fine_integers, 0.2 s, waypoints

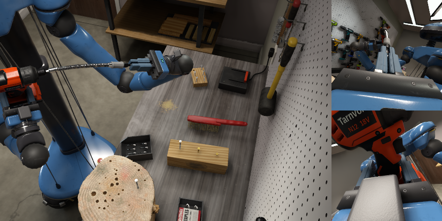R 404 16 554, -86 4 50, -16 92 -36, 60. L 434 389 511, 5 -90 43, -96 7 26, 7. Base. Camera 1134 203 1214, -55 24 -80, 42 91 -2
40375,1646,55425,-2459,-10206,3408,5957,43372,38885,51115,9891,-6986,11845,663,0,0,0

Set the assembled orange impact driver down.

40152,1415,55811,-2160,-10270,3146,4977,43275,38858,51178,9891,-6984,11844,0,-4,1,3
